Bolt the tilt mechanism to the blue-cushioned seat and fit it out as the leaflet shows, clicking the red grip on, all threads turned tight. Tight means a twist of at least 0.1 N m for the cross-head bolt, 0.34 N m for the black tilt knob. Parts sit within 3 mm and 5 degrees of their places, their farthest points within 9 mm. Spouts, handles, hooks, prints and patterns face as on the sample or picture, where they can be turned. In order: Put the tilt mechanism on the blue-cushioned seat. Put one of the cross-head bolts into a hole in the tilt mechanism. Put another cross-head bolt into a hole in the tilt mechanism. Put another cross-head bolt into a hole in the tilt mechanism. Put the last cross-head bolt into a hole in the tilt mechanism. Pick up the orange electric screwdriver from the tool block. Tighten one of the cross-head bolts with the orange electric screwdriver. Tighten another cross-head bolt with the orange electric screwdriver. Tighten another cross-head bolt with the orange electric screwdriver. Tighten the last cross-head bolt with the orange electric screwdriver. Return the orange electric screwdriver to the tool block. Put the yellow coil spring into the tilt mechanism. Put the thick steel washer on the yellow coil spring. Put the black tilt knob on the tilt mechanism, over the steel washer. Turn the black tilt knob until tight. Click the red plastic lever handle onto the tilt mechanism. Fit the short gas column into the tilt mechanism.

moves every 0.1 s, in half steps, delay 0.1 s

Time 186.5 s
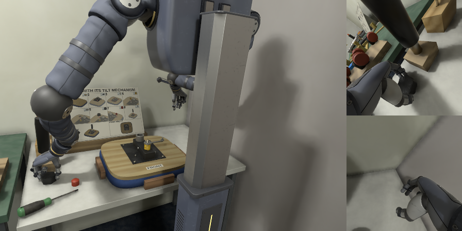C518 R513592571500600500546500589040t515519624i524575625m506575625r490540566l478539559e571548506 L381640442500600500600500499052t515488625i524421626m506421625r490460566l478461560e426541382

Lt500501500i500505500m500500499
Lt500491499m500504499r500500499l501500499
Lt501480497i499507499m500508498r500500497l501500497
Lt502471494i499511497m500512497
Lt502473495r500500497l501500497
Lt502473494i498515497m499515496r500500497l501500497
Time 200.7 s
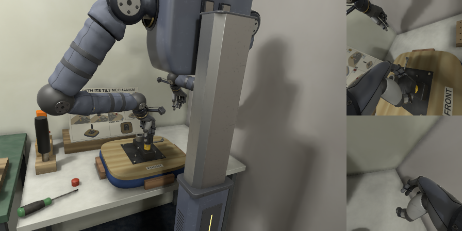C518 R513591571500600500546500589040t515519624i524575625m506575625r490540566l478539559e571548506 L479605481499600500461500408045t516485624i523426625m505425625r490457556l478458551e419544399

L502500501500598497500
L502500501500592497500
L500500503498588499500
L500500503500586500500e487442616
L500500503500586500500
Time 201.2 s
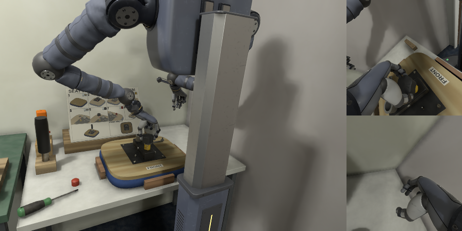C518 R513591571500600500546500589040t515519624i524575625m506575625r490540566l478539559e571548506 L479605481499600500404499472044t516485624i523426625m505425625r490457556l478458551e399525431

L500500503498588499500
L500500503498594499500
L500500503500602500500
L502500504500606500500
L503500503498606499500
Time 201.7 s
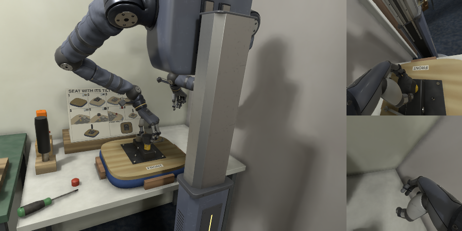C518 R513592571500600500546500589040t515519624i524575625m506575625r490540566l478539559e571548506 L479606481500600501417499556044t516485624i524426625m505425625r490457556l478458551e405519453

L503500503500604500500e567492579
L503500503500604500500
L503500503500598500500t501456485m501521493
L503500503500586500500t500464490i498518496m501517495
L504500501499554502500t500486498i499507499m500507499e540490533
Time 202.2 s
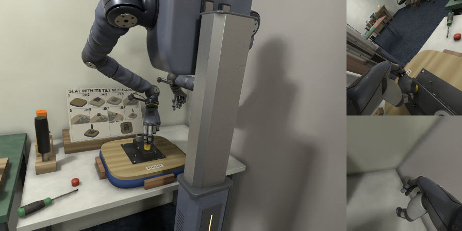C518 R513592571500600500546500589040t515519624i524575625m506575625r490540566l478539559e570548506 L478606481501600501497499600045t516485624i524426625m506425625r490457556l478458551e422517472

L504500501t500501500i500499500m499500500
L504500501500504500500t500502500i500498500m499498500
Lt500503500i500497500m499497500
Lt500503500i499497500m499497500
Lt500508500i499491500m500491500r500501502l500500502
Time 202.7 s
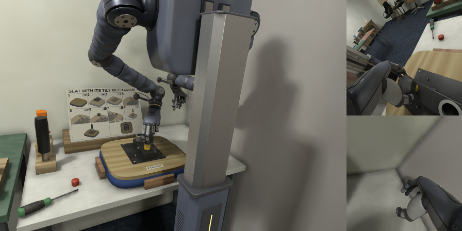C518 R513592571500600500546500589040t515519624i524575625m506575625r490540566l478539559e571548506 L479606481500600500513500599051t516488624i524422626m505421626r490457556l478458551e427516476

Lt499505500i500491500m501493500r500502506l501502505
Lt499502500i500495500m501496500r500502504l500502503
Lr500502507l501502505
L500500500500496500500t500498500i500501500l500501504
L500500500500468500500i500501500r500501505
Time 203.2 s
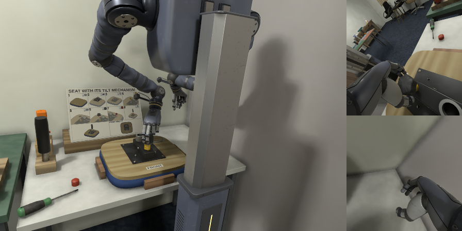C518 R513592571500600500546500589040t515519624i524575625m506575625r490540566l478539559e571548506 L479606481500600500513500599063t515493624i524414626m506415626r490460562l478461556e427516476

L500500500500436500500l500500502
L500500497500414500500
L498500499500402500500e435508441
L500500500500396500500
L502500501501396498500
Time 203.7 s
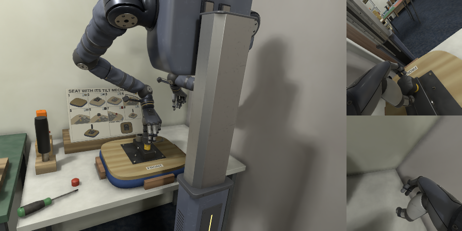C518 R513592571500600500546500589040t515519624i524575625m506575625r490540566l478539559e571548506 L479606481499600500445500583062t515492624i524415626m506415626r490460566l478461559e416519466

L502500501501398498500e441502420
L500500500500398500500
L501500498500402500500
L500500500503410500500
L502498501503414500500e481522417
